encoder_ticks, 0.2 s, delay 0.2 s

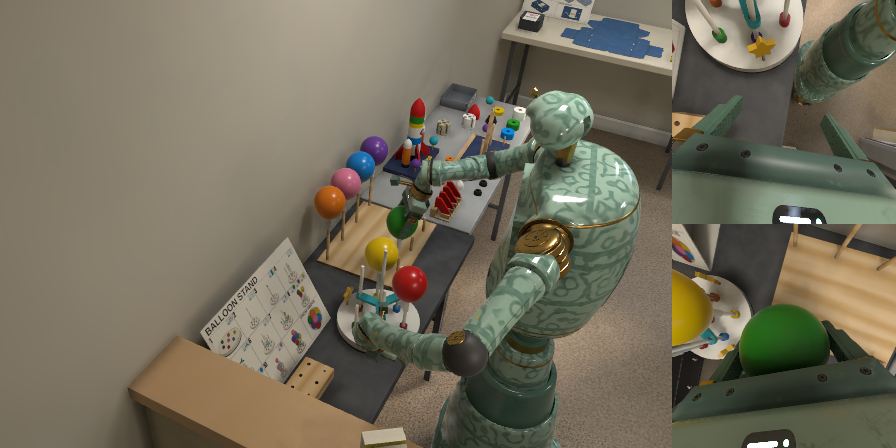R joints 40 37 -50 118 76 -111 72, 445 -154 211, 34 13 -93, 37 -93 0, 98. L joints 65 70 -94 101 124 -64 -67, 363 304 142, -9 -48 -87, -98 18 0, 110. Torso joints 412. Base. Camera 161 1460 1497, 23 -75 -62, -95 -32 4
2501,2468,1484,3396,2916,781,2872,98,2790,2846,982,3192,3461,1325,1290,110,412,0,0,2048

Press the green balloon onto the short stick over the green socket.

2666,2347,1458,3274,3035,682,2906,86,2790,2846,982,3192,3461,1326,1290,110,412,0,0,2048
